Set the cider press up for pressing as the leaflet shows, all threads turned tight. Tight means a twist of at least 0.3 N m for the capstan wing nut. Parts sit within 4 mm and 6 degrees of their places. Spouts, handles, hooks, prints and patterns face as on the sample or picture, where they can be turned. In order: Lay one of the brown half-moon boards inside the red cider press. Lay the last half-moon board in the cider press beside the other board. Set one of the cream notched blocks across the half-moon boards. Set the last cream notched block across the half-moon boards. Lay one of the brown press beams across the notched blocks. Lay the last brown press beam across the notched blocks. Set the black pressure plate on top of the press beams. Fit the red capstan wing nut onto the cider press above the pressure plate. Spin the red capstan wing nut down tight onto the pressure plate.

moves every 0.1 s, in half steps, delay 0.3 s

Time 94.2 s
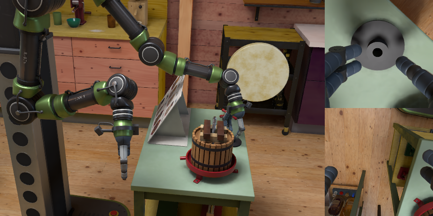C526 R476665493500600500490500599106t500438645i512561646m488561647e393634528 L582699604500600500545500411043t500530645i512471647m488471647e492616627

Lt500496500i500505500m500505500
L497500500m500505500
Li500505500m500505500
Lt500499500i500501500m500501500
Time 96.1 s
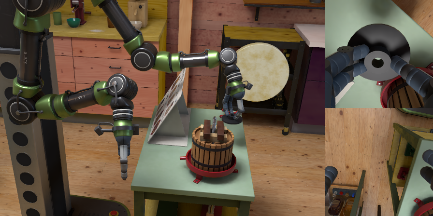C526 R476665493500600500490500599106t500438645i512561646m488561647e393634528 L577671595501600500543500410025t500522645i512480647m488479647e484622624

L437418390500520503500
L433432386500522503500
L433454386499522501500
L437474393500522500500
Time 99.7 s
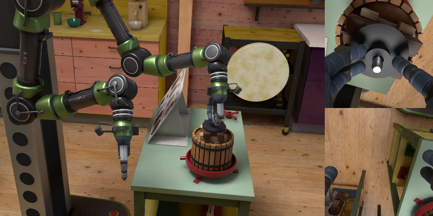C526 R476665493500600500490500599106t500438645i512561646m488561647e393634528 L553655552498600502515502401032t500526645i512476647m488476647e478622608

L556530617500474500500
L553544628500472500500
L543556633500472500500t500501500m500499500
L538560633501472499500
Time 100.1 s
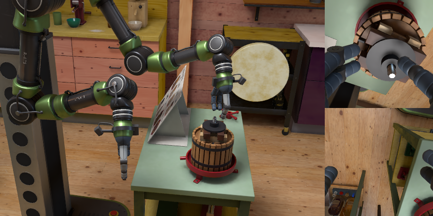C526 R476665493500600500489500599106t500438645i512561646m488561647e393634528 L559651561498600502524502403048t500533645i512468647m488469646e481621611

L532562633501470499500
L529562633501464499500
L528562631500456497500
L528560631500446497500
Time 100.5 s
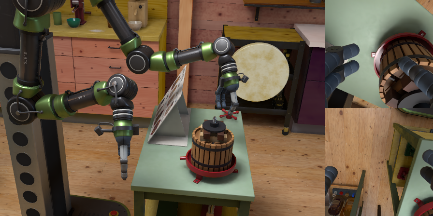C526 R476665493500600500490500599106t500438645i512561646m488561647e393634528 L568660584497600501540502408049t500534645i512467647m488467646e481623620

L526560633501440496500
L528558631501438496500
L528558631501442496500
L528556631503446497500
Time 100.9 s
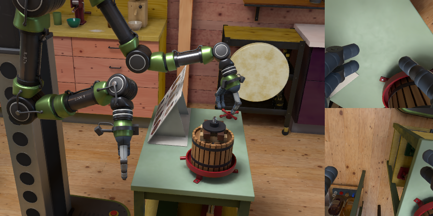C526 R476665493500600500490500599106t500438645i512561646m488561647e393634528 L573671608497600500562502422050t500534645i512467647m488467646e478626628

L531554634501454499500
L534552634501464499500
L534550628501472499500
L531546617501478499500
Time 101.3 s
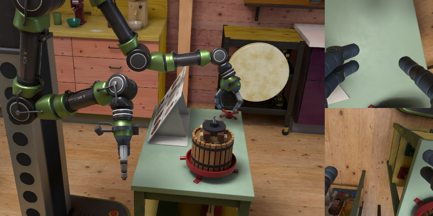C526 R476665493500600500490500599106t500438645i512561646m488561647e393634528 L579682631499600500586501449050t500534645i512467647m488467646e478626635

L523534590501484499500
L515522562501490499500
L506512531501494499500
L500504514
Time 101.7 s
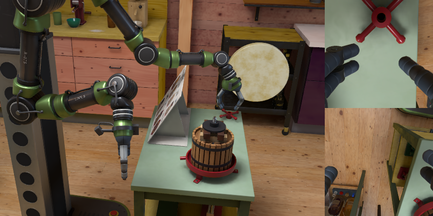C526 R476665493500600500490500599106t500438645i512561646m488561647e393634528 L585691654499600499594501467050t500534645i512467647m488467646e485621643

hold
hold
hold
hold
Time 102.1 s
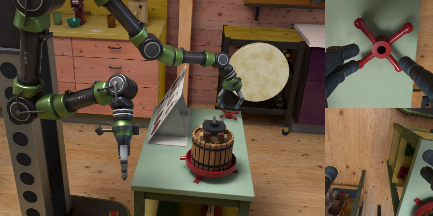C526 R476665493500600500490500599106t500438645i512561646m488561647e393634528 L587695663499600500596501472050t500534645i512467647m488467646e489618647

hold
L499496496
hold
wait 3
L497512500
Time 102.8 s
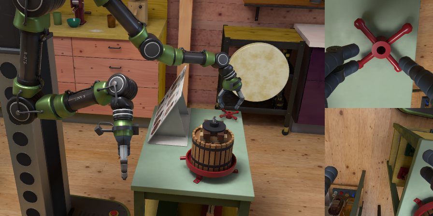C526 R476665493500600500490500599106t500438645i512561646m488561647e393634528 L587695662500600500596500472050t500534645i512467647m488467646e489618646

L499526501
L499538501
L499540501t500496500i500505499m500504500
L497538500t500489500i500506499m500510500
L497528500t500490500
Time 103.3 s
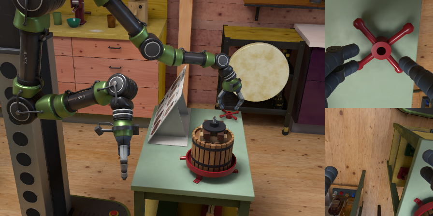C526 R476665493500600500490500599106t500438645i512561646m488561647e393634528 L587697662499600500596501472050t500534645i512467647m488467646e490617647

L497516500t500495500i500505500m500505500
Lt500501500i500504500m500503500
Lt500501500i500499500m500500501
Lt500495499i500501500m500503499
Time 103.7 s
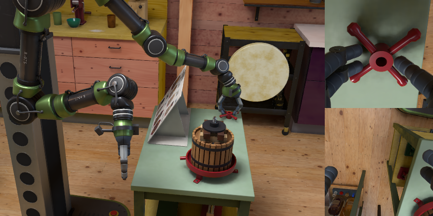C526 R476665493500600500490500599106t500438645i512561646m488561647e393634528 L587704663499600500596501472036t500526645i512472646m488474646e493614648

Lt500490497i500503499m500505498
L499498499i500506499m500507498
Lt500493499m500505499
L499494499t500494499m500506499
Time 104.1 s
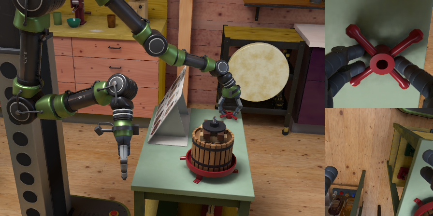C526 R476665493500600500490500599106t500438645i512561646m488561647e393634528 L587705663500600500596500472035t500526645i512473646m488476647e494614648

L499480499
L497458497
L496424493
L491396483499502499500t500492497i500506498m500507498
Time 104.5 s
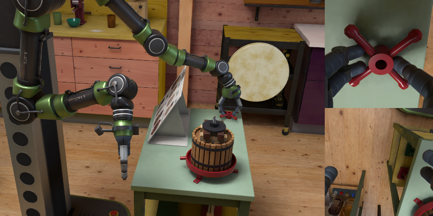C526 R476665493500600500490500599106t500438645i512561646m488561647e393634528 L587705663499600500596501472032t500524645i512474646m488477646e494613648

L487376465500504500500t500491497i500507498
L481372445500506500500t500490497m500508498
L475376428500508500500
L471384413500510500500
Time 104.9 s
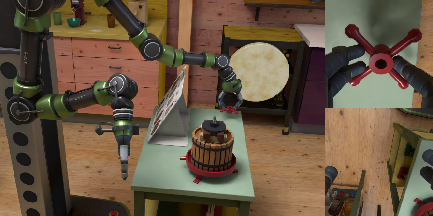C526 R476665494500600500490500599106t500438645i512561646m488561647e393634528 L587694662500600500596500472031t500524645i512474646m488477646e488618646

L467396400500514500500
L464406391500516500500
L462416384500518500500
L459424379499518501500
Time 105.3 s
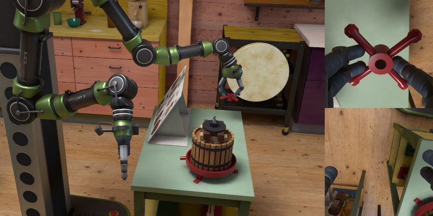C526 R476665493500600500490500599106t500438645i512561646m488561647e393634528 L583673650500600500594500467031t500523645i512475646m488477647e481624641

L458430374499520501500
L457436373499520501500
L457444370500522500500
L458448369500522500500
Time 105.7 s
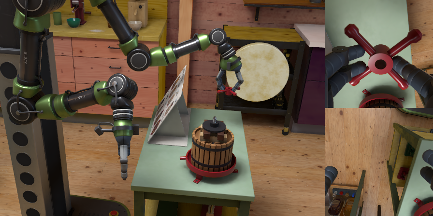C526 R476665493500600500490500599106t500438645i512561646m488561647e393634528 L577658630501600500591500458031t500523645i512475646m488477647e477626634

L457454367500524500500
L455458366499524501500
L454466365499524501500
L454472365499524501500
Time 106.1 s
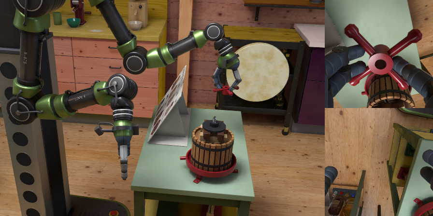C526 R476665493500600500490500599106t500438645i512561646m488561647e393634528 L569648607500600501584500446031t500523645i512475646m488477647e476627627

L454480365500526500500
L455486366500526500500
L458496372500524500500
L461506386499522501500
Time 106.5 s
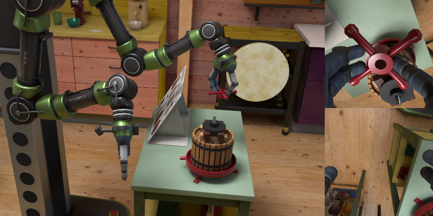C526 R476665493500600500490500599106t500438645i512561646m488561647e393634528 L562642583500600501576500435031t500523645i512475646m488477647e476626618

L470516414497518500500
L480518444497512500500
L488512472
hold
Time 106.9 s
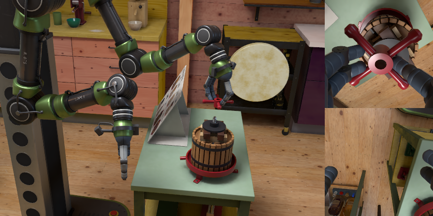C526 R476665493500600500490500599106t500438645i512561646m488561647e393634528 L554641560500600501565501424031t500523645i512475646m488477647e475624609

hold
hold
L497498503
hold
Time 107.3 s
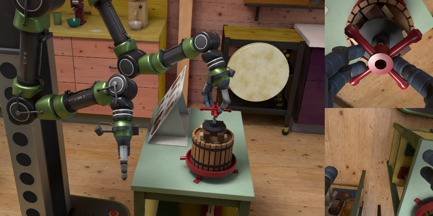C526 R476665493500600500489500599106t500438645i512561646m488561647e393634528 L552644552500600501561501420031t500523645i512475646m488477647e474624607

L499500501
L500504500504500501500
L500510500
L497512500
L497514500
L497512503
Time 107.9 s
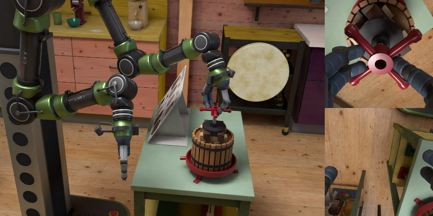C526 R476665493500600500490500599106t500438645i512561646m488561647e393634528 L552644552500600501561501421031t500523645i512475646m488477647e474624607

L499506501
Lt500492498i500508498
hold
hold
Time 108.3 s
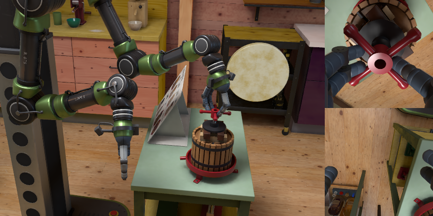C526 R476665493500600500489500599106t500438645i512561646m488561647e393634528 L552647552499600502561502421030t500523645i512474646m488476647e474624607

L499504501500514500500
L499504501500528500500
L499506501500540500500
L499506501500546500500
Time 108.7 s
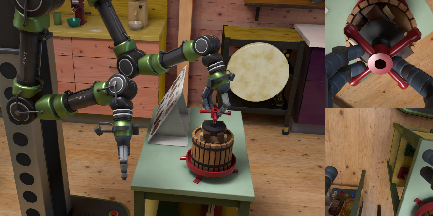C526 R476665493500600500489500599106t500438645i512561646m488561647e393634528 L552647552499600502560502420030t500523645i512474646m488477647e474624607

L500506500500548500500
L500506500500546500500
L500504500500542500500
L500506500500536500500
